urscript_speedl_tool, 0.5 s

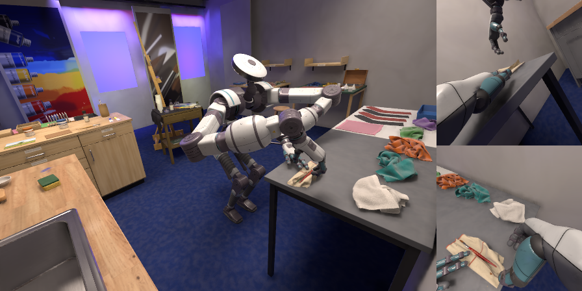R 350 471 772, -2 89 46, 79 30 -54, 66, tips 21 15 153, 30 101 155, 5 101 155. L 391 654 1022, 8 91 -41, -17 42 89, 35, tips 73 -128 92, 38 -177 119, 6 -189 126. Base. Camera 1407, -3 41 91, 100 8 0

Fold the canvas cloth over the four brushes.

speedl(in_tool([0.000, 0.000, 0.000, 0.00, 0.00, 0.00]), a=5) # right
rq_move(115) # right
set_thumb([0.000, 0.000, 0.000]) # right
set_index([0.000, 0.000, 0.000]) # right
set_middle([0.000, 0.000, 0.000]) # right
speedl(in_tool([-0.018, -0.023, 0.018, 0.00, 0.00, 0.00]), a=5) # left
rq_move(181) # left
set_thumb([0.000, 0.000, 0.000]) # left
set_index([0.000, 0.000, 0.000]) # left
set_middle([0.000, 0.000, 0.000]) # left
set_base([0.000, 0.000, 0.000])
